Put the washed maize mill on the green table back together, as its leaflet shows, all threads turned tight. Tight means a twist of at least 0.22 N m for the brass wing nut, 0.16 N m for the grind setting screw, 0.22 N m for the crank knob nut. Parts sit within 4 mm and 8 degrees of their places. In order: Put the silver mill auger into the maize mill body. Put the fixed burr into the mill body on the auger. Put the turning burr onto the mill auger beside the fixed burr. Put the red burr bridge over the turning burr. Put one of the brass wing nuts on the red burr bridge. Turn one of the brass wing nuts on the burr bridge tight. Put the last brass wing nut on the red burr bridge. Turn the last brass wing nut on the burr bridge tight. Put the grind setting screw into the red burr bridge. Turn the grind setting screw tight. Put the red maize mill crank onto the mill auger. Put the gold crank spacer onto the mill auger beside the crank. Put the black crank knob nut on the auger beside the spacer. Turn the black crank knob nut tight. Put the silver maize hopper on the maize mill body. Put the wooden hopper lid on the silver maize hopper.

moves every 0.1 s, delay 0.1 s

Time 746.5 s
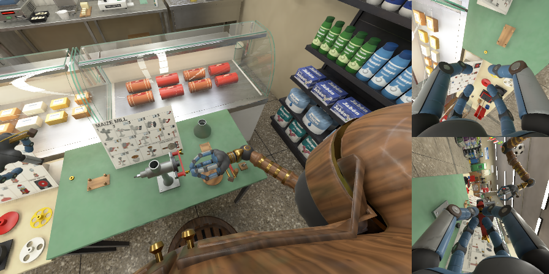C555 R479677328406500466475434571018t500481679i519500679m500519679r481500679e615651278 L327628317468591527594534497056t500538679i538500679m500462679r462500679e330599201

R501499499543500515500e500500502
R501500499543500515500e500500502
R501500500543500516500e499500501
R501499499543500516500e499500501
R501499499543500515500e499501501
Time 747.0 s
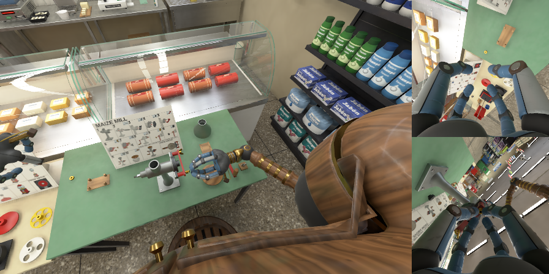C555 R479677328406500466501400496018t500481679i519500679m500519679r481500679e615651279 L327628317468591527594534497056t500538679i538500679m500462679r462500679e330599201

R500500499543500515500e499501501
R496500497541500515500e499500504
R489500495535500512500e494504502
R487499494e493505502
R492499496485500495500e503496512
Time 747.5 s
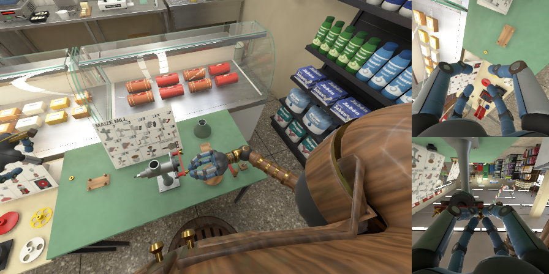C555 R476677327406500466526435428018t500481679i519500679m500519679r481500679e614652279 L327628317468591527594534497056t500538679i538500679m500462679r462500679e329599201

R499500498459500486500e513486522
R502500499451500482500
R502500499450500482500e515480529
R502499499450501482500m499499499
R502499499451501482500e512478531
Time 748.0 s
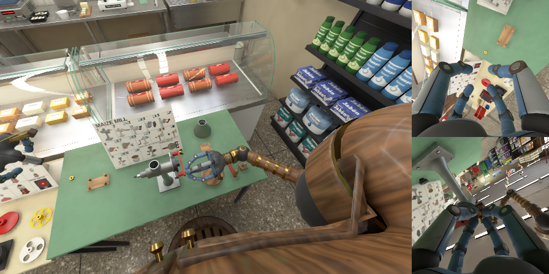C555 R474677326406500466506401484019t500481679i519500679m501520679r481500679e620645290 L327628317468591527594534497056t500538679i538500679m500462679r462500679e330599201

R501499499451500483500e510477534
R501500500451500483500
R501500500451500483500m498498500e505476534
R501499500451501483500
R501500500451501482500m497498499e501476534
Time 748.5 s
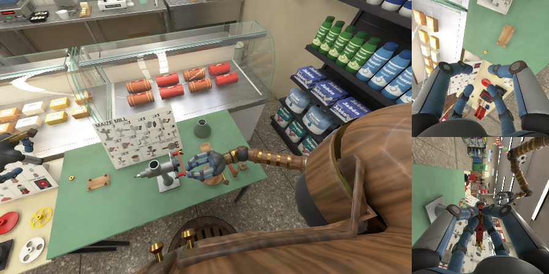C555 R474677326406500466474434570019t500481679i519500679m501520679r481500679e625632309 L327628316468591527594534497056t500538679i538500679m500462679r462500679e330599201

R501500499452500483500t500501499
R501500499454500484500e498489516
R502500499456500485500e499498503
R502499499457500485500m496499500e500501499
R501499499457500485500t500501500e500501499
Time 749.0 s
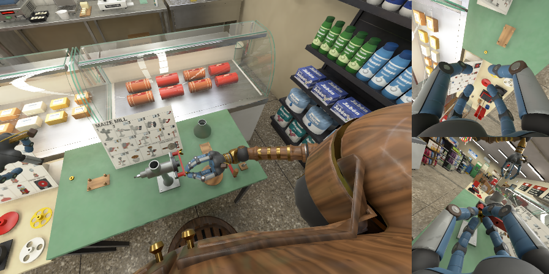C555 R474677326406500466467524591018t500481679i519500679m501519679r481500679e625623320 L327628316468591527594534497056t500538679i538500679m500462679r462500679e330599201

R501500499457500485500e499501500
R501500499458500485500m497499499e499501500
R501500499458500484500e500501500
R501499499457500484500e500501500
R501499499457501485500e499501500
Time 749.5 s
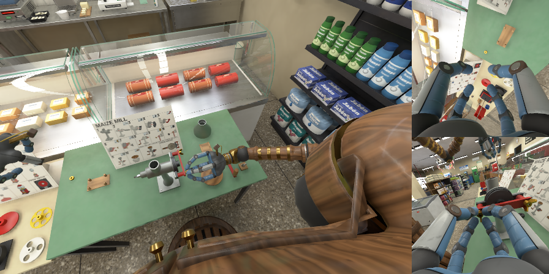C555 R474677326406500466486590541017t500481679i519500679m499518679r481500679e625623320 L327628316468591527594534497056t500538679i538500679m500462679r462500679e330599201

R501499499457501485500e499500500
R501499499457500485500m499499500e499501500
R500500499457500485500e499501501
R500500500457500485500e499501501
R501499500467500488500m500499499e499501500
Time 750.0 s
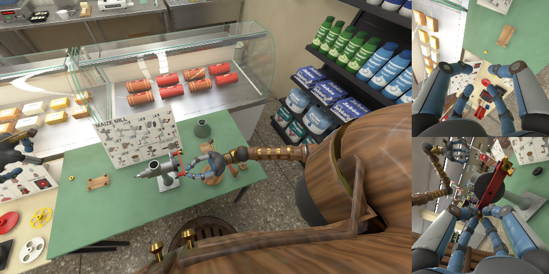C555 R474677326406500466514591460017t500481679i519500679m499519679r481500679e625623320 L327628316468591527594534497056t500538679i538500679m500462679r462500679e330599201

R501499499485500494500
Rm501499499
hold
R501500500t500499500
Rm500499500
R502500500501500501500
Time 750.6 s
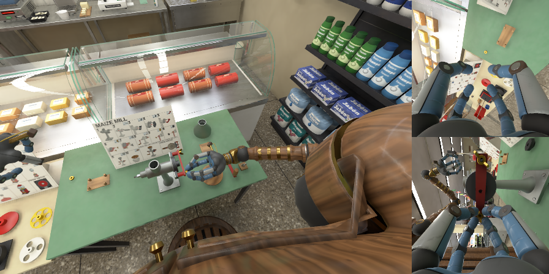C555 R474677326406500466524573435018t500481679i519500679m499518678r481500679e625623320 L327628316468591527594534497056t500538679i538500679m500462679r462500679e330599201

R508500502509500503500t500501500m501500500e504509483
R514499504519500507500t500501500e507510477
R513499503533500512500e505512475
R508500501544500516500e500519470
R503500500549500518500
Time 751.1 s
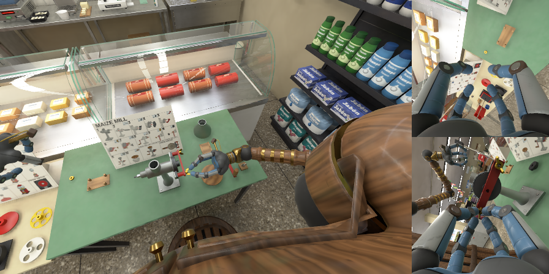C555 R478677327406500466511594468017t500481679i519500679m500518678r481500679e627627311 L327628316468591527594534497056t500538679i538500679m500462679r462500679e329599201

R501500500550499518500
R500500500549499517500
R501500499549500517500e489523471
R501499499549500518500
R501499499549500518500
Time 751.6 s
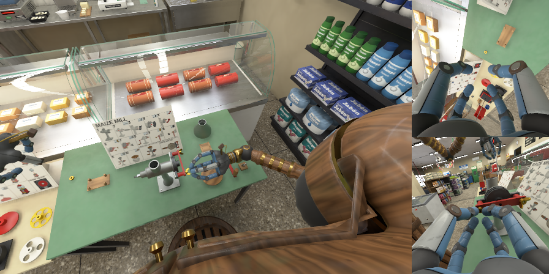C555 R479677327406500466479578559017t500481679i519500679m500518678r481500679e623641292 L327628316468591527594534497056t500538679i538500679m500462679r462500679e330599201

R500499499549500517500
R500499499549499517500e483516480
R501500499547499516500e490509491
R501500500544499516500e497503499
R501500500543499516500e499501502
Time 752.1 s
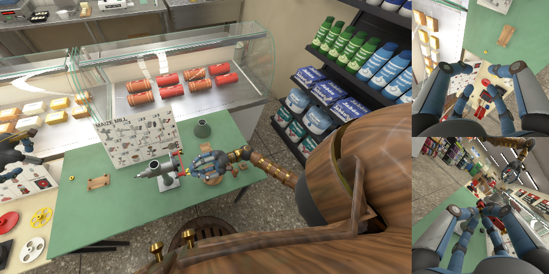C555 R479677328406500466466491594017t500481679i519500679m500518678r481500679e615651278 L327628317468591527594534497056t500538679i538500679m500462679r462500679e330599201

R501499500543500515500e500500502
R501499499543500515500e501499501
R501499499543500515500e500499501
R501500499543500516500e500500501
R501500499543500516500e500500501
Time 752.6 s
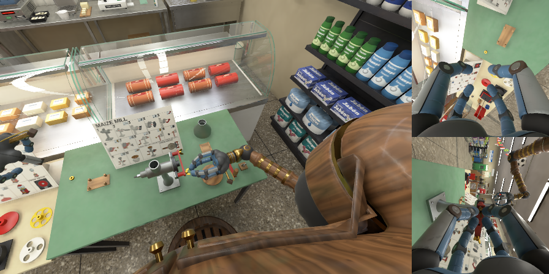C555 R479677328406500466481417553017t500481679i519500679m500518678r481500679e615651278 L327628317468591527594534497056t500538679i538500679m500462679r462500679e330599201

R501500500543500515500e500500501
R501499500543500515500e500500501
R501499499543500515500e500500501
R501499499543500515500e500500501
R500500498543500516500e499501501
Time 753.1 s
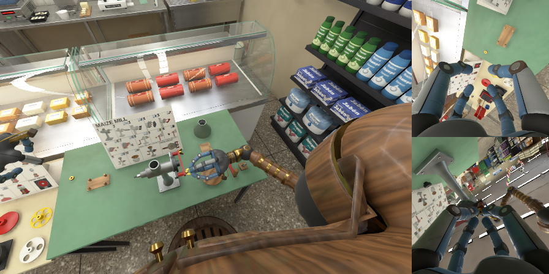C555 R479677328406500466510404473017t500481679i519500679m500518678r481500679e615651279 L327628317468591527594534497056t500538679i538500679m500462679r462500679e330599201

R496500497541500515500e497502501
R490500495535500512500e493505500
R487499494520500507500e494504503
R492499496488500496500e504495513
R498500498461500486500e513486522
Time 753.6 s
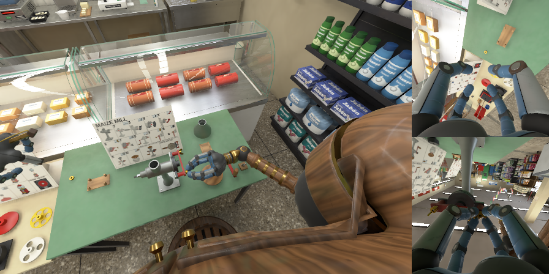C555 R474677326406500466526436428017t500481679i519500679m500518678r481500679e613653279 L327628317468591527594534497056t500538679i538500679m500462679r462500679e330599201

R502500500452500483500r501500500
R502500500450501482500e515480528
R501500499450501482500r502498499
R501499499451500482500r501497499e513478532
R502499499451500483500e511477535
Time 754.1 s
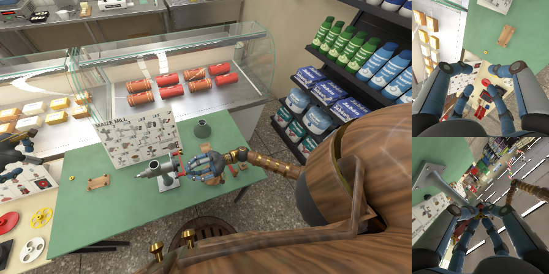C555 R474677326406500466496401511017t500481679i519500679m500518678r481502679e621643293 L327628317468591527594534497056t500538679i538500679m500462679r462500679e330599201

R502500499451500483500i499501499r501496499
R501500500451500482500e505476533
R501500500451500482500r502496499e503475535
R502500499450501483500e501476534
R502500499451501483500i498501500
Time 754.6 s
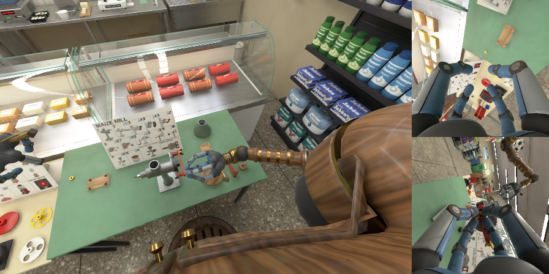C555 R474677326406501466469457585017t500481679i520499679m500518678r481499679e625629312 L327628316468591527594534497056t500538679i538500679m500462679r462500679e330599201

R501499499454500484500e498488517
R501499499457500485500i497502499e499498504
R501499499458500485500r502499499e499501500
R501499499457500485500r502500499e499501500
R501500499457500485500e499501500
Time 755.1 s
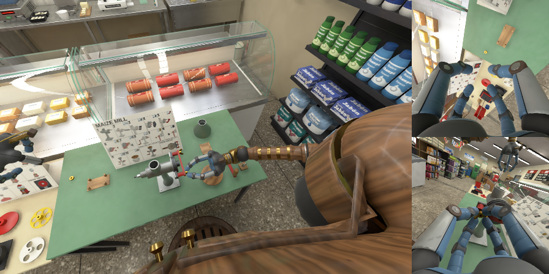C555 R474677326406500466470547583017t500481679i519500679m500518678r481499679e625623320 L327628316468591527594534497056t500538679i538500679m500462679r462500679e330599201

R501500500457500485500e500501500
R501499500457500485500r502500500e500501500
R501500499457500484500r502501500e500501500
R501500499457500484500i498502499e500500500
R501499499457501485500e499501500
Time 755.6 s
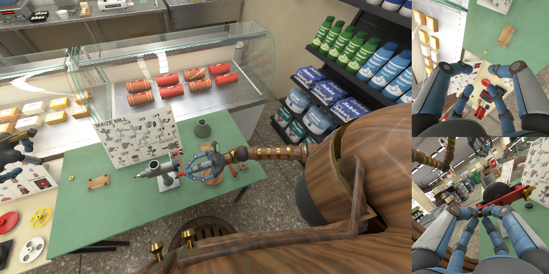C555 R474677325406500466494598518017t500481679i519499679m500518678r482499679e625623320 L327628316468591527594534497056t500538679i538500679m500462679r462500679e330599201

R501500499458501485500r500500499e499501500
R501500499458500485500e499501500
R501500500457500484500i498503499e499501500
R501500500465500487500e499501500
R501499499483500494500
